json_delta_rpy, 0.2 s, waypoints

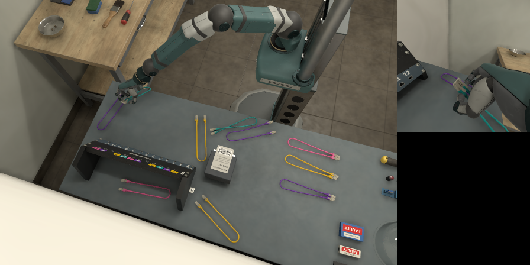R 698 458 947, 2 54 -84, 100 -5 0, 11, tips 18 29 107, 19 64 108, 6 45 63. Base. Camera 126 938 2090, 16 -35 -93, -95 -29 -5

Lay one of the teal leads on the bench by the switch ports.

{"arm": {"position": {"x": 0.2, "y": 31.5, "z": -35.2}, "rotation": {"roll": -0.1, "pitch": -0.5, "yaw": 2.0}, "grip": 0.00, "thumb": {"thumb_x": 0.1, "thumb_y": 4.8, "thumb_z": -2.4}, "index": {"index_x": 1.0, "index_y": -8.5, "index_z": -3.7}, "middle": {"middle_x": 0.0, "middle_y": -0.7, "middle_z": 0.1}}, "base": {"forward": -0.1, "left": 0.0, "turn_left": 0.0}}
